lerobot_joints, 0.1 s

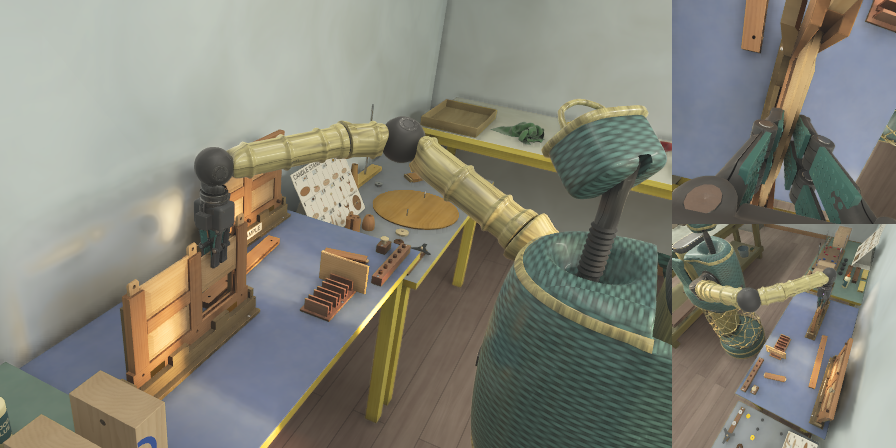R joints 112 16 73 76 113 85 147, 846 49 242, 1 0 -100, -100 1 -1, 13. Torso joints 529. Base. Camera 88 1049 995, 36 -81 -46, -89 -45 8
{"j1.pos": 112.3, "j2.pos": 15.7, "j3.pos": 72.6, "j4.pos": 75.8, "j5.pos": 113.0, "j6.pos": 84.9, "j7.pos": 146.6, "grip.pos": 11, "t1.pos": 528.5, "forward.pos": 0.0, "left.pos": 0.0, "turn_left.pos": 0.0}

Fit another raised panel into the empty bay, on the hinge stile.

{"j1.pos": 110.3, "j2.pos": 16.0, "j3.pos": 71.6, "j4.pos": 77.2, "j5.pos": 111.5, "j6.pos": 82.3, "j7.pos": 147.4, "grip.pos": 0, "t1.pos": 528.6, "forward.pos": 0.0, "left.pos": 0.0, "turn_left.pos": 0.0}
